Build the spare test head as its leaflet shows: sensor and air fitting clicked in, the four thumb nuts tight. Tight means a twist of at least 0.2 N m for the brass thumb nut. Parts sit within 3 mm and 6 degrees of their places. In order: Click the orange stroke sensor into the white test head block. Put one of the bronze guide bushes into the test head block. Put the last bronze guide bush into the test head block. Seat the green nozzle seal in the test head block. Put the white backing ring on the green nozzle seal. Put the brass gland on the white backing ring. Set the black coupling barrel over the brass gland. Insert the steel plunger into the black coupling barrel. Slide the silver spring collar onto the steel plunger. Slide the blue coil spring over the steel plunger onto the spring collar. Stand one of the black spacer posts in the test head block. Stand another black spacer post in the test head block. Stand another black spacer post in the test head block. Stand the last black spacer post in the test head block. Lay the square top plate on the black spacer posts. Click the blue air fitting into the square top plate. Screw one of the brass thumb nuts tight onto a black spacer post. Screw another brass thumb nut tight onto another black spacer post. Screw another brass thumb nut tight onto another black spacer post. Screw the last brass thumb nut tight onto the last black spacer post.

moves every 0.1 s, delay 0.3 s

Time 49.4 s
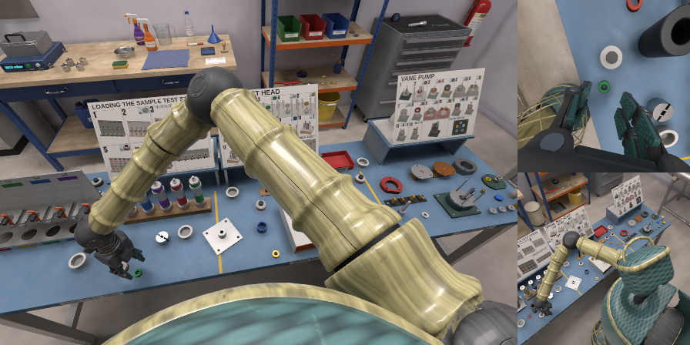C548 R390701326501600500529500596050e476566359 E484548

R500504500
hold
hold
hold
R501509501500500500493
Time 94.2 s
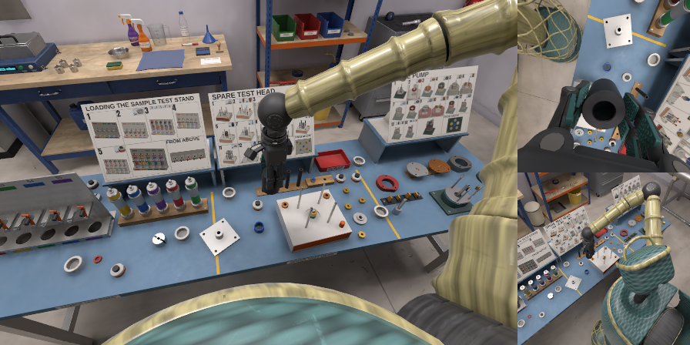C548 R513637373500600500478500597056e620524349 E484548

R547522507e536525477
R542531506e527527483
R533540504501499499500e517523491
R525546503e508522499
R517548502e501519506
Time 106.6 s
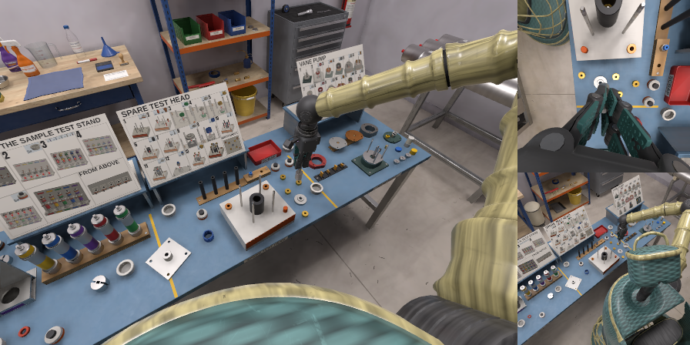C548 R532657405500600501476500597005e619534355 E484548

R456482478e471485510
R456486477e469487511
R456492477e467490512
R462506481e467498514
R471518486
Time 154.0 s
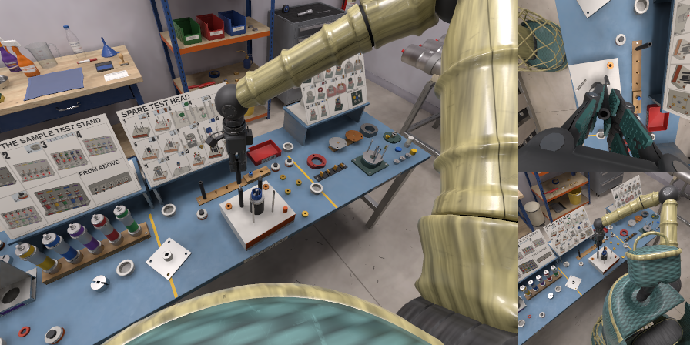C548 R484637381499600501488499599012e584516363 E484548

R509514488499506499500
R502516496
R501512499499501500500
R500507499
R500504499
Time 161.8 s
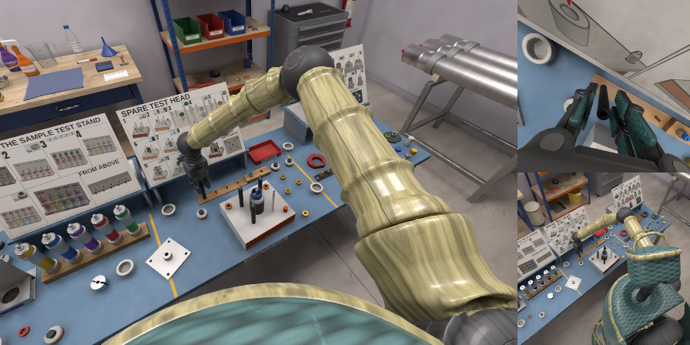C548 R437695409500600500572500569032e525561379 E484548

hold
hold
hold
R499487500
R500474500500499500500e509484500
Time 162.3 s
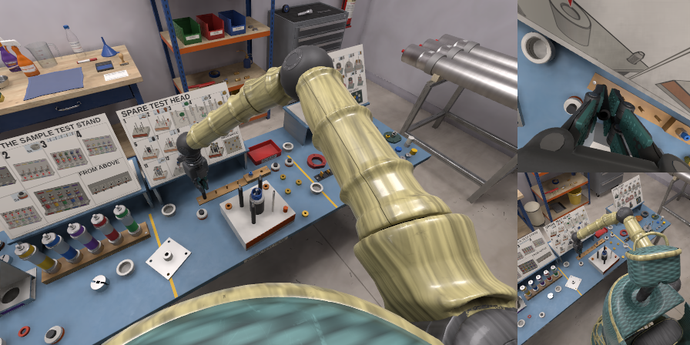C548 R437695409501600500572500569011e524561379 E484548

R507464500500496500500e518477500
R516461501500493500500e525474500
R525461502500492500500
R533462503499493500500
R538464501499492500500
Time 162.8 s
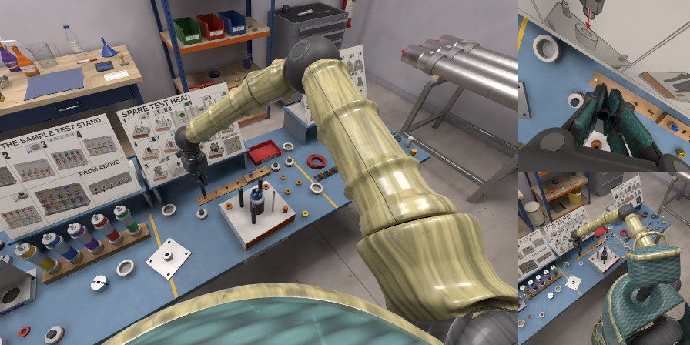C548 R439684409500600501569499572011e531551379 E484548

R540466499499491500500e545474495
R542468495499491499500e546478494
R542469492499491499500e547477491
R542471488500491499500e545477489
R542472484500492499500e545478487
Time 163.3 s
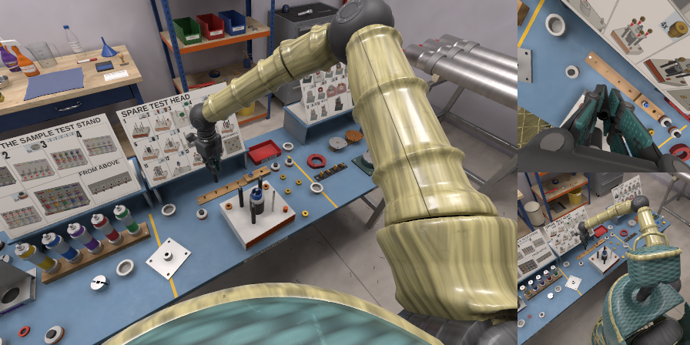C548 R458664410499600501557500582011e554536377 E484548

R541473481499492499500e545480485
R541475479499492499500e546482483
R541477477499492499500e546484481
R541477475499492499500e546485479
R540477474499492499500e546487477
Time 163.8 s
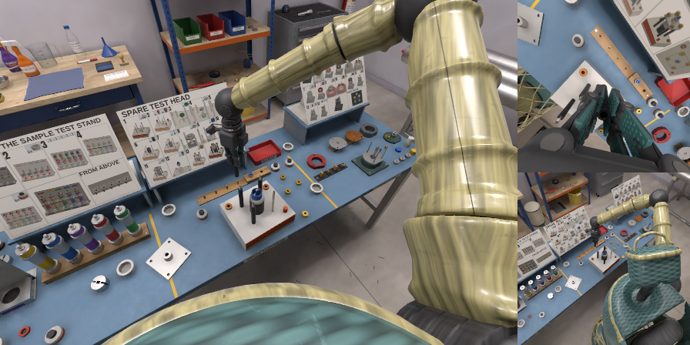C548 R481648402500600501543499590011e579524369 E484548

R539479474499492499500e546490476
R538485475499491499500e544495477
R535493477499491499500
R523505485499493499500
R511514493499495499500
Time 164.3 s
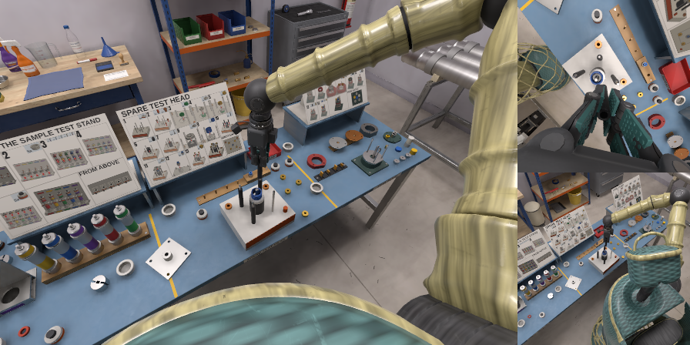C548 R503636388500600501529499596011e605518356 E484548

R503515499
R500510500500499500500
R500506499
R501504499
R499503499
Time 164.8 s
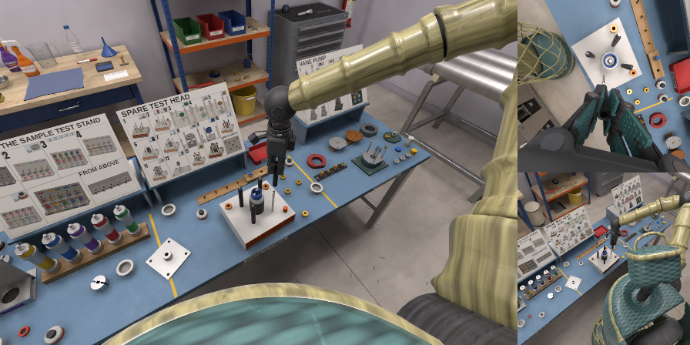C548 R512640383500600500519500598011e610520354 E484548

R498502500
R499501500e501503501
hold
hold
R499506500
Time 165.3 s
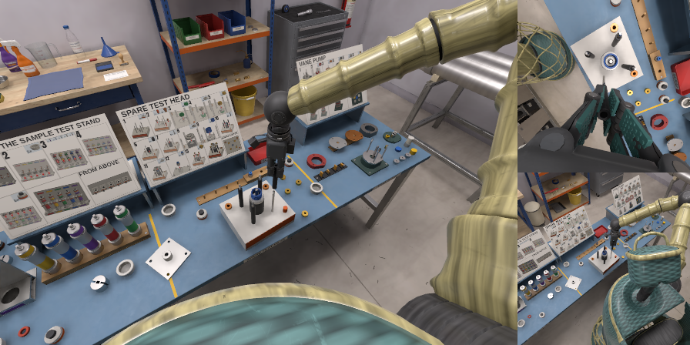C548 R511642383500600500519500598011e609521355 E484548

R497512500
R498513500
R499512500
R500513500e497508505
R500517500e496510507
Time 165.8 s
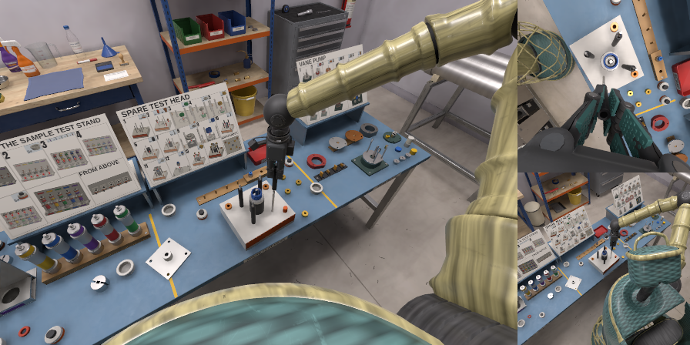C548 R511646383500600500519500598011e608523357 E484548

R500524500e493512509
R499528500e491513510
R499530499501500500500e492515510
R500530499e491514510
R500531500e490516511
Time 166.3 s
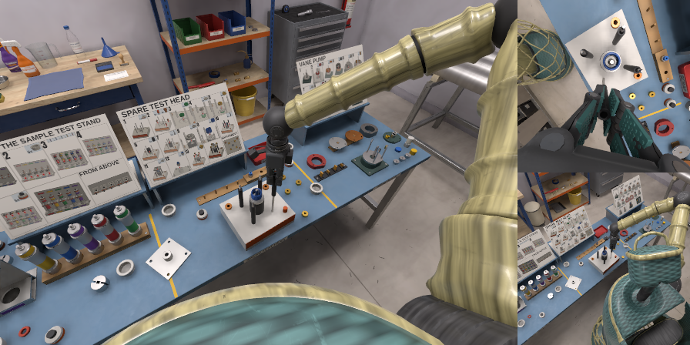C548 R511657383500600500519500598011e604528361 E484548

R499531500e490517511
R500528499e491516509
R500525499e491515508
R500519500e493512506
R499513500e496508504
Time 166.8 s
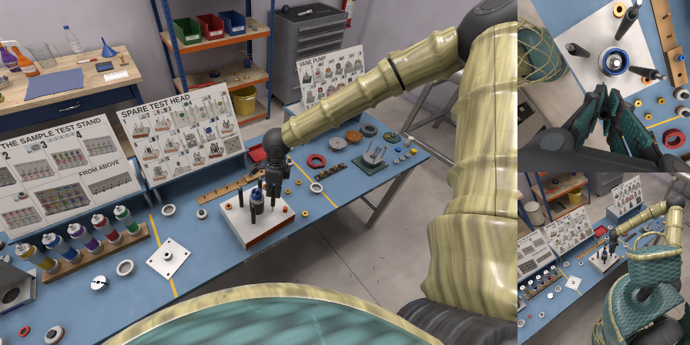C548 R511674383500600500519500598011e599537367 E484548

R500506499
R500502499
hold
hold
R500502500499500500514
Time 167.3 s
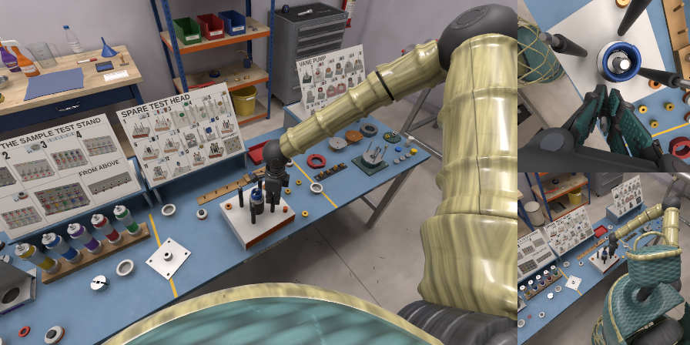C548 R511681383500600501519499598011e597541369 E484548

R500502500500500500511
R500502499
hold
hold
hold
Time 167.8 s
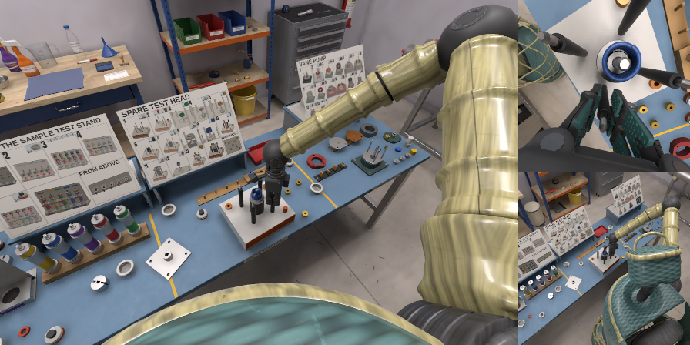C548 R511682383500600501519499598022e597541369 E484548

hold
R499488500
R499475500
R499466499500501500500e512482489
R496463498500502500532e510482489
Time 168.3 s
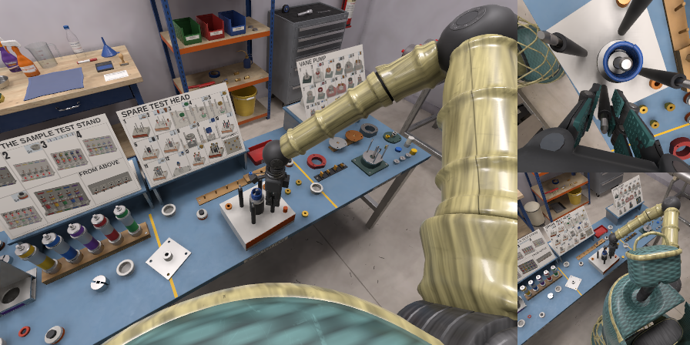C548 R511680383500600501519499598022e597539368 E484548

R484462493499504500500e498479493
R471465489499506500500e485479499
R460478484500506499500e470485507
R454492480500505499500e458492513
R452504479500504500500e452498515
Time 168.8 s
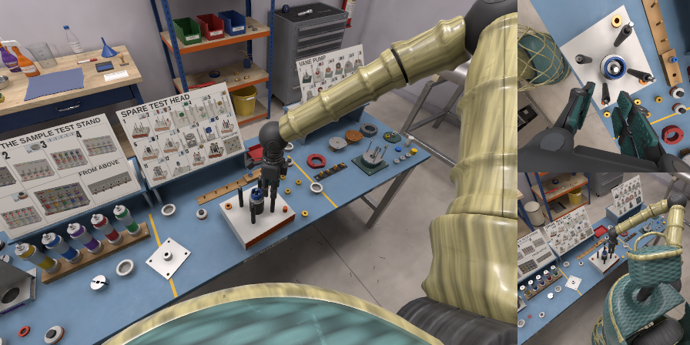C548 R504660380500600500525500597054e597528364 E484548

R453510480500504501500e450503515
R453513480499503501500e450507514
R453514480499503501500e448509512
R453515480500504500500e447510510
R453515479500504500500e447511508
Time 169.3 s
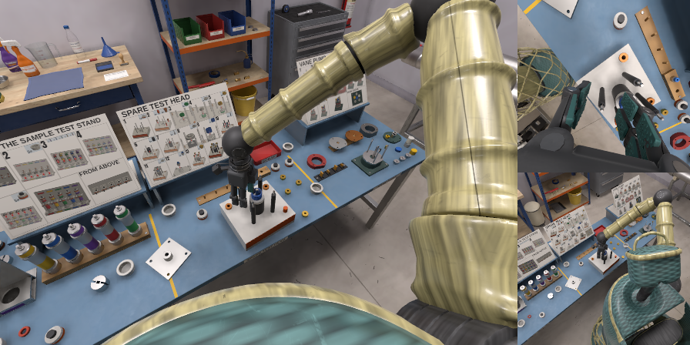C548 R479662369500600500533500595054e571528372 E484548

R453514479500503501500e450513506
R453515480500503501500e451514504
R453515480501504501500e451515502
R454515480501504501500e453516500
R454514480500504501500e453515497
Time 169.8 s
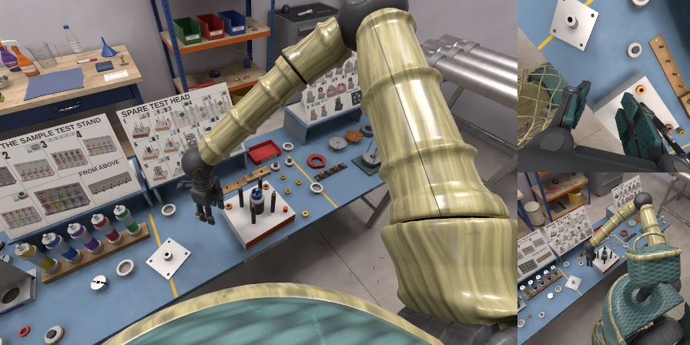C548 R454670358501600500539500592054e542534376 E484548

R454515480500504501500e452516495
R454516480500503501500e454519494
R456519481500503501500e456522493
R461527483500504501500e458526492
R468533486500504501500e462529492
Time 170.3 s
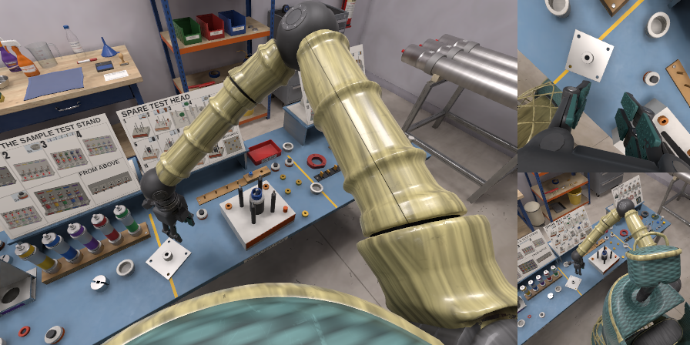C548 R428679347501600500546499589054e516543374 E484548

R480535491500504500500e474528495
R491531496501503501500e484523497
R498522499e493515499
R501512500
R501506501500500500500
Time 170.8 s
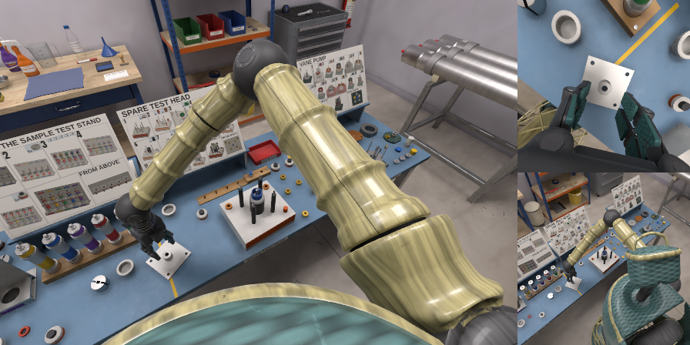C548 R414695340501600500552500585054e498558370 E484548

R500504500
R500502500
hold
hold
R502511502500501500493
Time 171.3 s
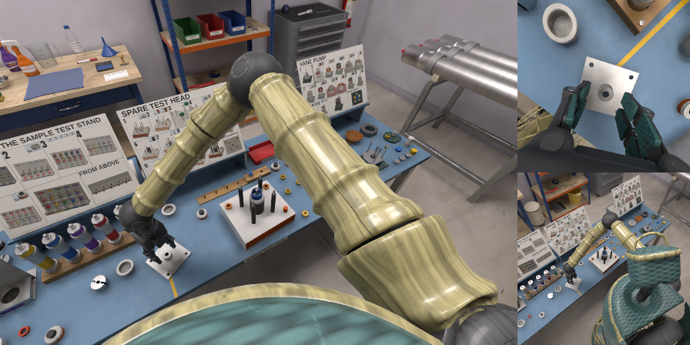C548 R414699340500600500552500585054e497560370 E484548

R502522503e498518501
R501526502
R501524501
R501518499
R500511499
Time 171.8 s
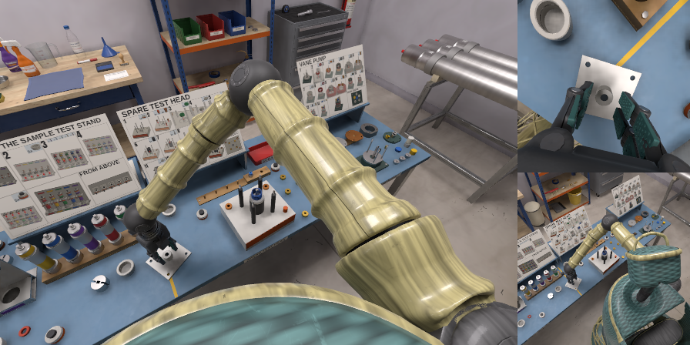C548 R414707341500600500553500585047e496567370 E484548

R499505500
R500503500
hold
hold
R500500500500500500472
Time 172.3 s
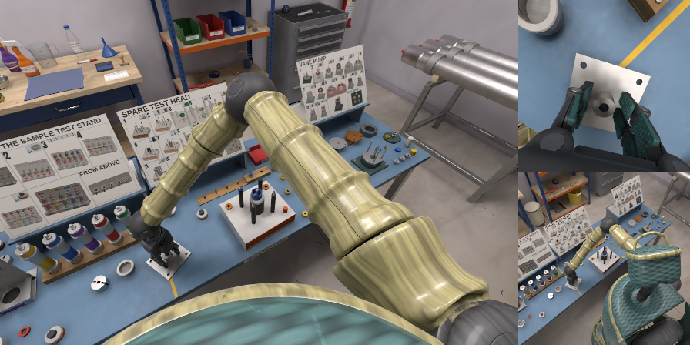C548 R414713341500600500553500585047e494571370 E484548

hold
hold
hold
hold
hold
R501488500501501500500e503492501
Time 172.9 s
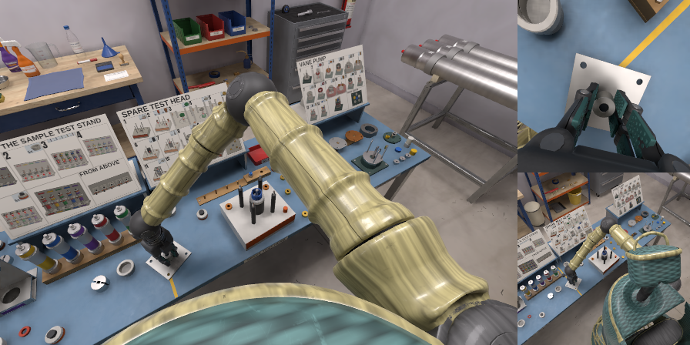C548 R414713341500600500553500585029e494571370 E484548

R502474501501502500500e509480503
R505460504500504500500e514469504
R510452506499506500500e520464505
R517451511499506500500e527463506
R523455515500506500500e534465507
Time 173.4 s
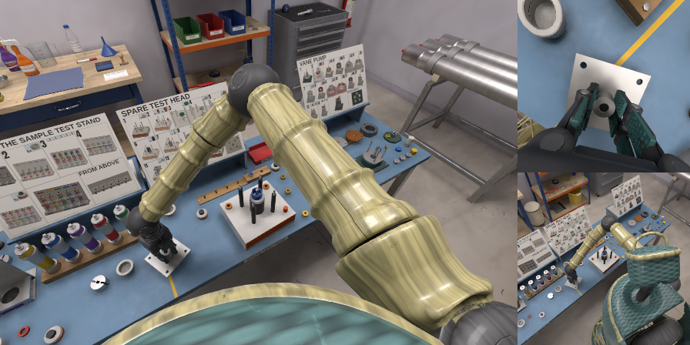C548 R416703342500600501556499583029e498562371 E484548

R528460518500506500500e539468507
R532463520499505499500e541472506
R535466522499505499500e544473505
R537470523500505500500e544475503
R539474524500505500500e546478502
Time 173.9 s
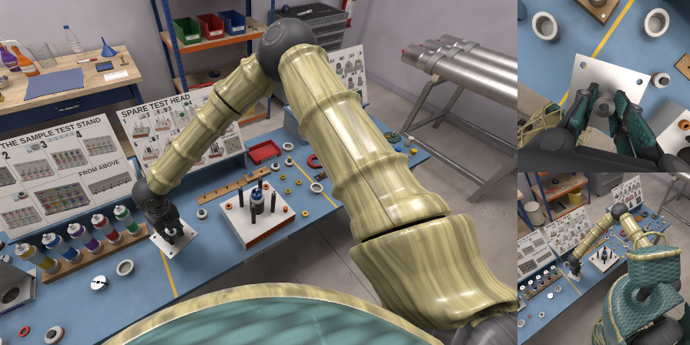C548 R429680351500600500565500576029e517544374 E484548

R540476525500504499500e547481501
R541477526500504499500e547483499
R541479526500505500500e548485497
R541479526500505500500e548485495
R541479526500505499500e547488494
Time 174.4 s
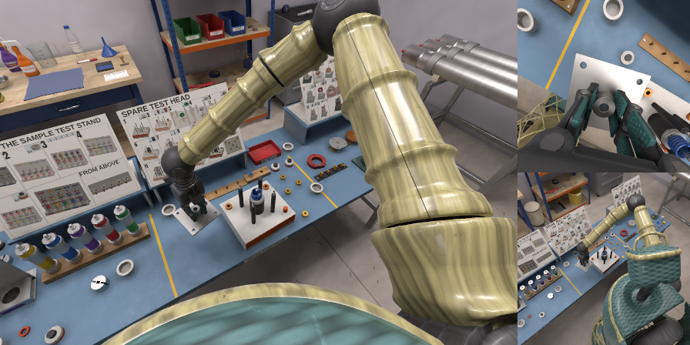C548 R450666364500600501571500571029e542532375 E484548

R541479525500505499500e546490493
R541480526500505500500e546491491
R541480526500504500500e545491489
R541481526500504499500e543493488
R539486525500505499500e538497489
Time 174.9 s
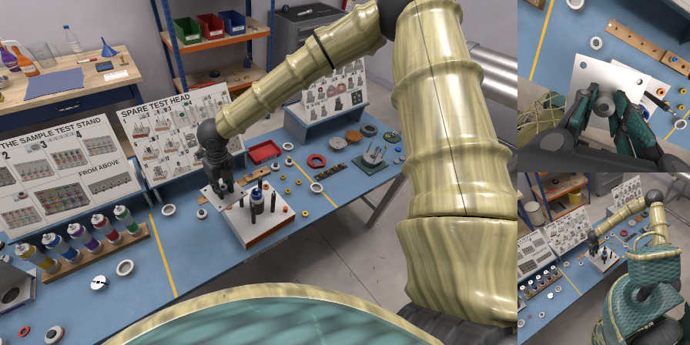C548 R472655378500600500577500564029e569526372 E484548

R535493522500505500500e532499490
R523505514500504500500e517504496
R510513506500503499500e503508502
R501513502
R499510500
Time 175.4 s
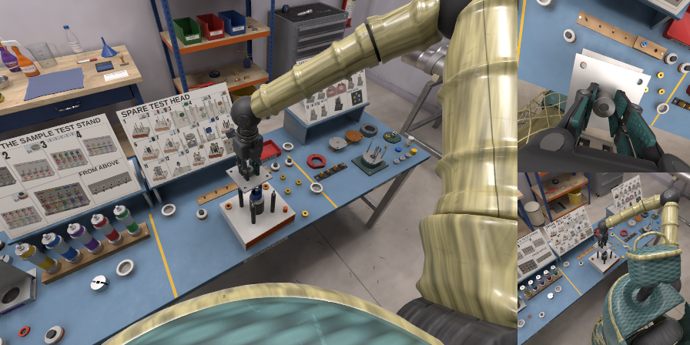C548 R491651390499600500582501557029e588525367 E484548

R500506499
R500503499
R500501500
R499501500
hold
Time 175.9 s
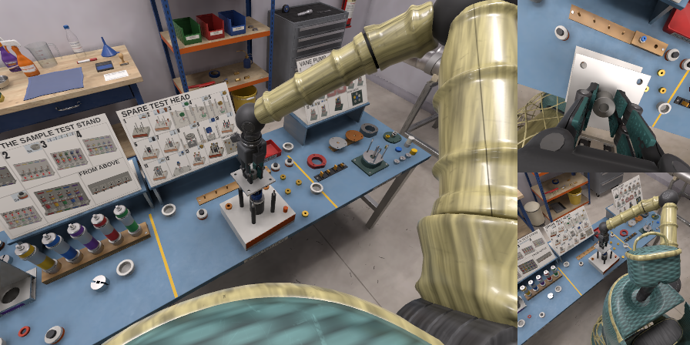C548 R492656391500600500583500556029e586528368 E484548

hold
R500499499
hold
hold
hold
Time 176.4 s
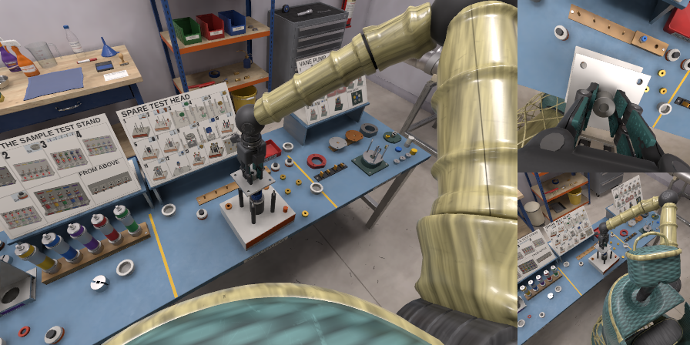C548 R492657391500600500583500556029e586528368 E484548

hold
R499498499
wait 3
R504501494
R508504489
R508506488
R506507490e505504500
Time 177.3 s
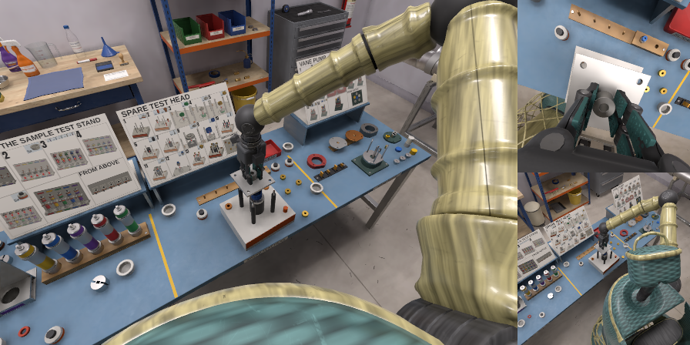C548 R492657391500600500583500556029e586528368 E484548

R504510494500501500500
R501512497
R500512499
R500512499
R500511499
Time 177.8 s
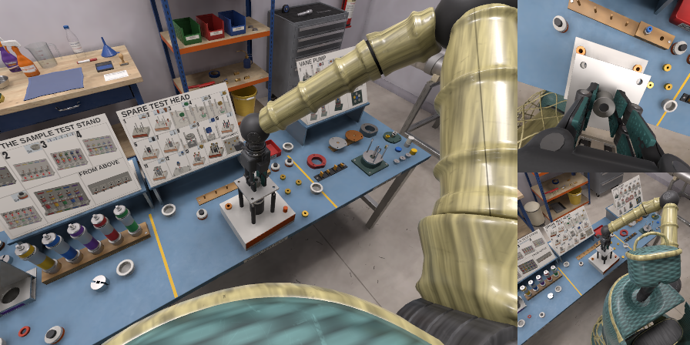C548 R495662386500600500583500555029e587530369 E484548

R499509500e499507503
R499505500
hold
hold
R500500499500500500515
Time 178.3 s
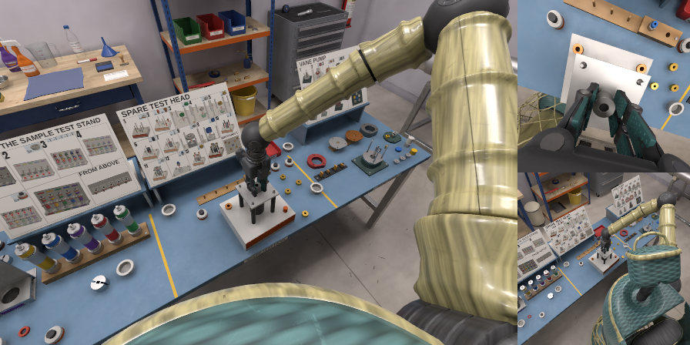C548 R496668386500600500583500555029e586533370 E484548

R500500499500500500510
hold
R499500500
hold
hold
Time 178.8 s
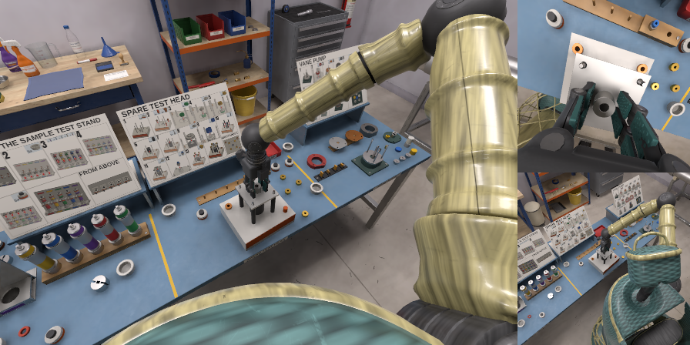C548 R496669386500600500583500555039e586533370 E484548

hold
R500488500
R500477500500499500500
R499473501500493500500e509489493
R499477502500488500500e510493494
R499482507500485500500e506496496
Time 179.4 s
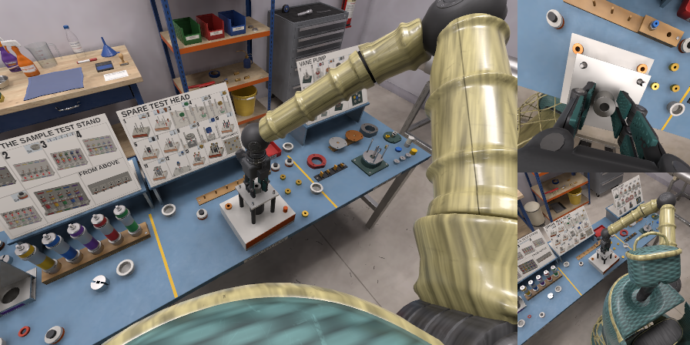C548 R495665386500600500583500555039e587530369 E484548

R497486511500483500500e504498498
R495491516500482500500e500502501
R495496520500481499500e497506503
R494501525500481500500e495510505
R493506529500482500500e491514508
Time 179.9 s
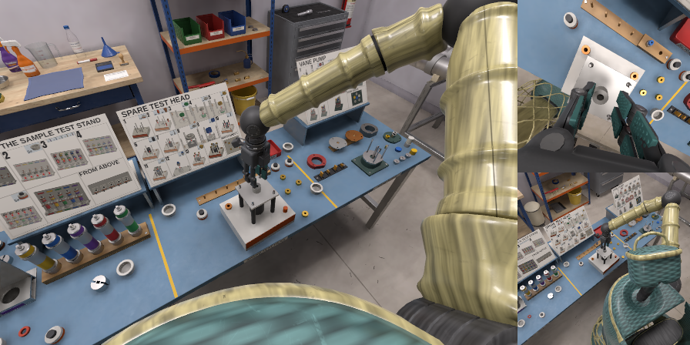C548 R494655390499600500566500575039e590528367 E484548

R493510532500483500500e491516509
R492513533500482500500e488518510
R492514533501482500500e487519510
R492515533501482500500e486521510
R492516533501482500500e487522509
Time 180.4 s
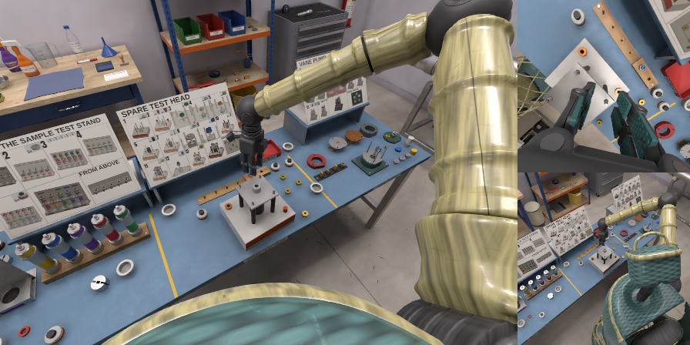C548 R491657405500600499536501593039e585536371 E484548

R493518533501482500500
R494518531501482501500
R496519527501482501500
R498520522501482500500
R499522519501482500500e493523505
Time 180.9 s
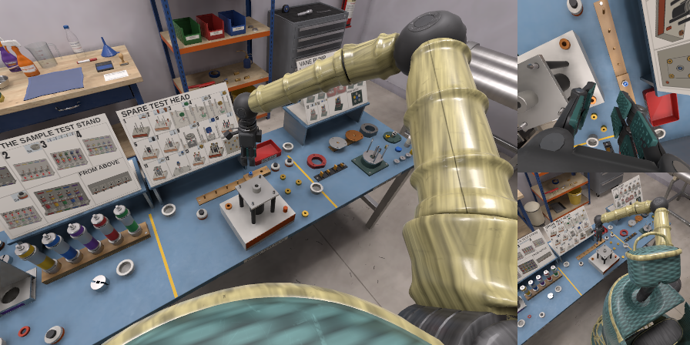C548 R487666423500600499502501600039e577548376 E484548

R501526517501482500500e494526505
R503530516501482500500e494525504
R502531513501482500500e492525504
R501530510501483500500
R501526506501486500500
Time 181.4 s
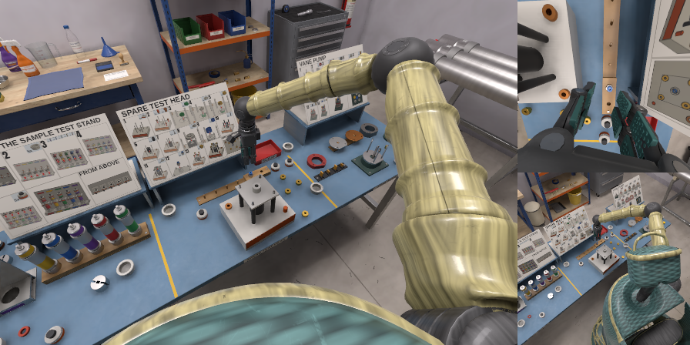C548 R486679435500600499468501595039e573561380 E484548

R500520502500490500500
R500514499
R500509500501499500500
R500505500
R500503499
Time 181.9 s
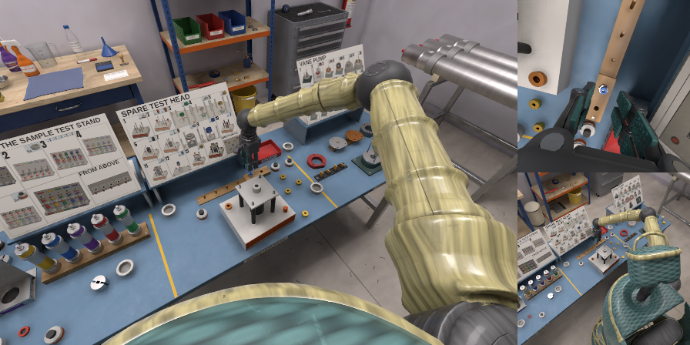C548 R487693439500600499445501583039e569571381 E484548

R500502499
hold
hold
hold
R500511500500503500495e500509500
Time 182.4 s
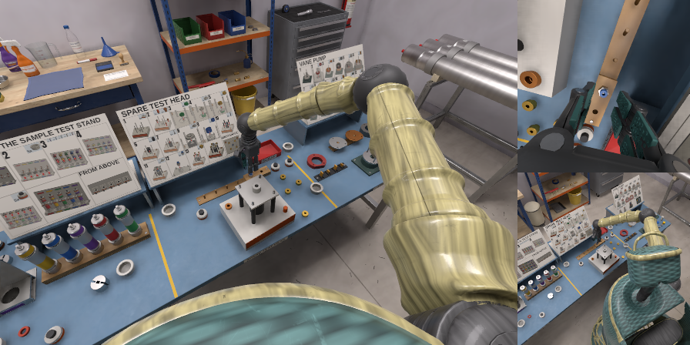C548 R487696439500600500444500583039e568571381 E484548

R500522500500506500500e497517500
R500527499
R500524500
R500518499
R500509500
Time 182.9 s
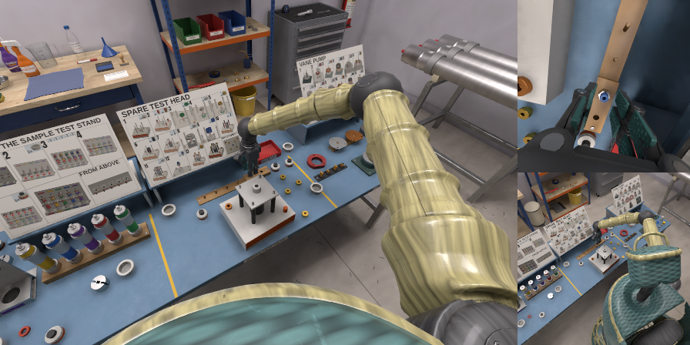C548 R487704439500600500449500586034e567578381 E484548

R500504500
R499503500
hold
R500501500500501500490
R500501500500501500475
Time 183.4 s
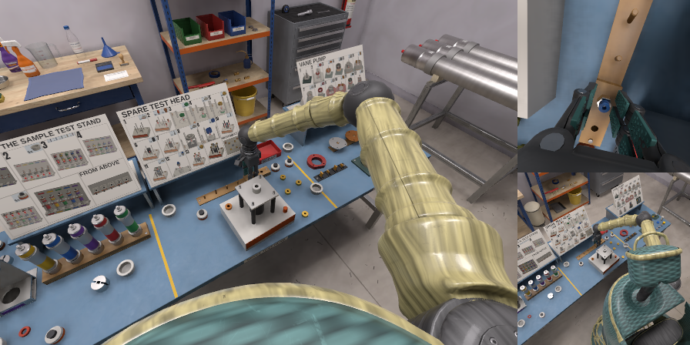C548 R487710439500600500449500586034e565581381 E484548

hold
R500501499
hold
hold
R500488499
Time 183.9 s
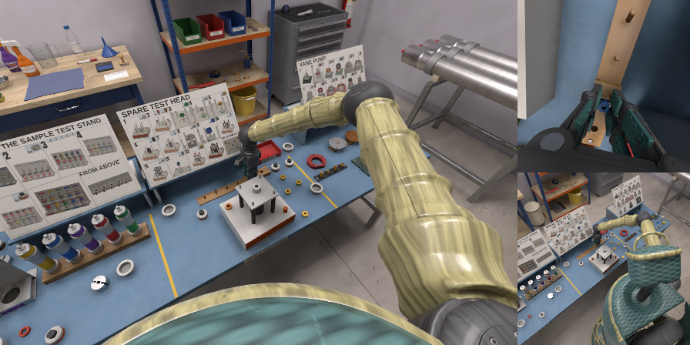C548 R487710439500600500450500586017e565581381 E484548

R500474498e510482499
R500459495
R501453490e518470497
R501450485
R503452479499501500500
R504454473e522465492
